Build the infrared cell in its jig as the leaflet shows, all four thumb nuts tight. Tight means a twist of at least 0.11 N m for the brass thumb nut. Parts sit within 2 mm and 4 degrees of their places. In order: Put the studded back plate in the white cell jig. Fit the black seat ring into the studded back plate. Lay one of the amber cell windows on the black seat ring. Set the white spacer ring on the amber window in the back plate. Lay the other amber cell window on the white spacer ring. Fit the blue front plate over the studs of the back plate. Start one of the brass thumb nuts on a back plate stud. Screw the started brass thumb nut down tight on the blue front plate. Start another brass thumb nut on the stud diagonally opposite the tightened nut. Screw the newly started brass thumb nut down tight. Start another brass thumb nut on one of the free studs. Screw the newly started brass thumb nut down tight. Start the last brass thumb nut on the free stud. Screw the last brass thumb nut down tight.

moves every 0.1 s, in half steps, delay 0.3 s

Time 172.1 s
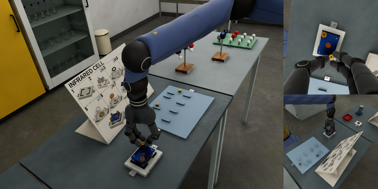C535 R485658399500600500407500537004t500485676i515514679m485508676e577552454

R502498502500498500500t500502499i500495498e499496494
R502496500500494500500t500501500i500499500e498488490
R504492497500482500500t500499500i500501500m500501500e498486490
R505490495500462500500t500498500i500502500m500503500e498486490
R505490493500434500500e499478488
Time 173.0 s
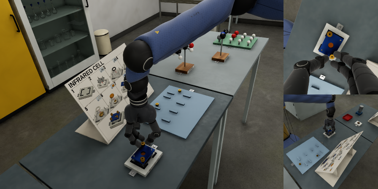C535 R485657398500600500400500501008t500483676i515517679m485511676e578545452

R498498502502396500500t500499500m500504501
R498498500502394500500m500503501e498468470
R498496498500394500500m500502501
R498496498500394500500e502462469
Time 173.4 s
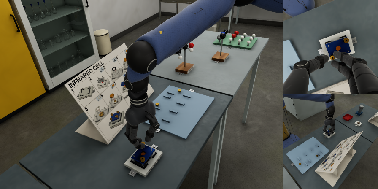C535 R485656398499600500421499439010t500483676i515517678m485513677e578539450

R496496499500392502500
R498496498500390502500
R499498496500388500500e499466455
R497498495502388500500
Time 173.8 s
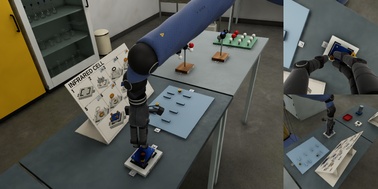C535 R484656399500600500489500401012t500482676i515517678m485516678e579530444

R497496495500388502500i500499500
R499496494500386502500
R501496496500384502500e501468449
R503498493500384500500
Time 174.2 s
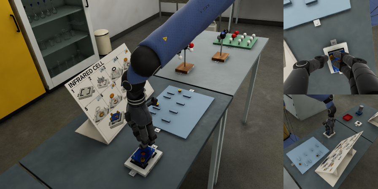C535 R483656399500600500566500425012t500482676i515517678m485516678e580521435

R501496494500390500500
R501498496500398502500
R503498495500402502500e501492475
R505496495500402500500e498502492
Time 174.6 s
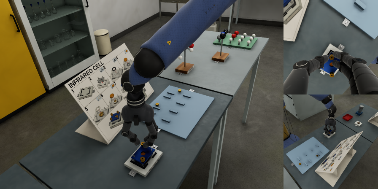C535 R483656398500600500600500502012t500482676i515516678m485516678e581513425

R505498497500402500500e496506501
R504498497500404500500e496508503
R505498497500404500500e498506502
R505498497500402500500e498506500
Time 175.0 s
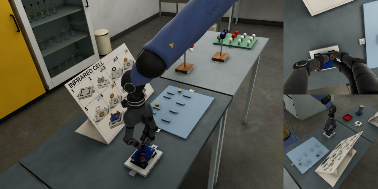C535 R483656397500600500571500570012t500482676i515516678m485516678e582509419

R506498499500402502500e496506503
R506502499500406502500e495510507
R506504501500412500500e494518518
R504504501500424500500e491526524
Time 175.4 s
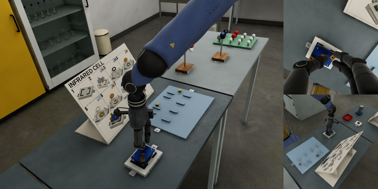C535 R484656397500600500497500600012t500482676i515516678m485516678e582509419

R502504502500444500500e492524522
R502502502502464500500m500501500e493520514
R504498497502484500500
R504496497500496500500
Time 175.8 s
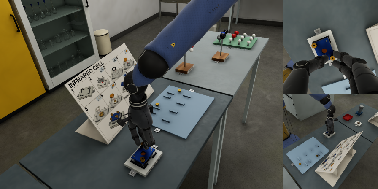C535 R485657397500600500444500583012t500482676i515516678m485516678e582510422

R502498498
hold
hold
hold
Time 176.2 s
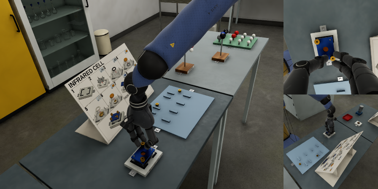C535 R485658397500600500431500573012t500482676i515516678m485517678e582512424

hold
hold
R502496500
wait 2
R502498500t500501500i500497499m500499500
R500496500t500504500i500494499m500495500e496514509
R500496500500504500500i500494500e494518511
R500496500500510500500t500504500i500501500m500495500
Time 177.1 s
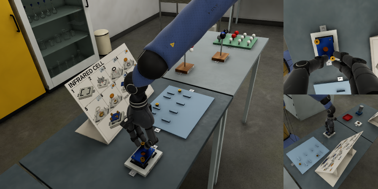C535 R485658397500600500432500573012t500482676i515516678m485517678e582512425

R502498500500532500500t500504500i500502500m500495500
R500498498500558500500t500499500m500495500
R498498498500582500500t500501499i500498499m500499499
R496498499500600500500t500504498i500495498m500499498
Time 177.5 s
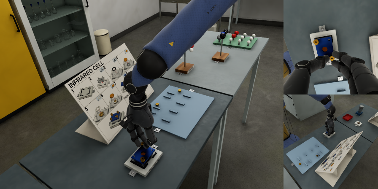C535 R485657397500600500436500577005t500486677i515513678m485512678e581513427

R498498498500608500500i500494498m500499498
R498498498500608500500i500496499m500498499
R498498500500608500500i500498500m500497499
R498498500500608500500
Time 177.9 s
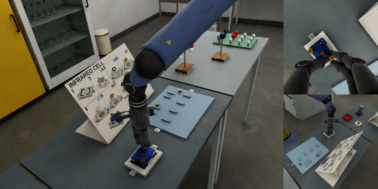C535 R484658397500600500486500599003t500486676i515513678m485510678e580519433

R496498503500610498500
R497498505500610498500
R499500504500608500500
R501500504502608500500
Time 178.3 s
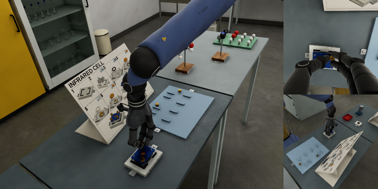C535 R484657397499600500562501578001t500487676i515511677m485509677e579528441

R501500506502606500500
R503500504500604500500e494540511
R505500503500604500500i500499499
R505500503500604500500
